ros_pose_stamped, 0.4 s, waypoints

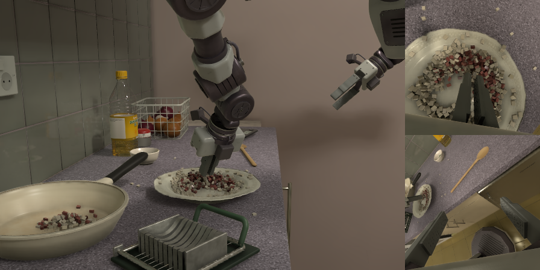R 429 -124 178, 37 64 -67, 58 -72 -37, 104. L 356 392 39, 53 0 -85, -1 -100 0, 7. Camera -457 852 318, 86 -48 -19, -49 -87 -1
right_pose: {position: {x: 0.4289, y: -0.1236, z: 0.1782}, orientation: {x: -0.882, y: -0.236, z: -0.289, w: 0.288}}
right_gripper: {position: 0.1037}
left_pose: {position: {x: 0.3563, y: 0.3923, z: 0.0389}, orientation: {x: 0.961, y: -0.006, z: 0.276, w: 0.000}}
left_gripper: {position: 0.0074}

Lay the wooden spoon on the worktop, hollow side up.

right_pose: {position: {x: 0.4293, y: -0.1230, z: 0.1781}, orientation: {x: -0.882, y: -0.236, z: -0.288, w: 0.288}}
left_pose: {position: {x: 0.3442, y: 0.3976, z: 0.0223}, orientation: {x: 0.958, y: -0.001, z: 0.287, w: -0.001}}
left_gripper: {position: 0.0195}
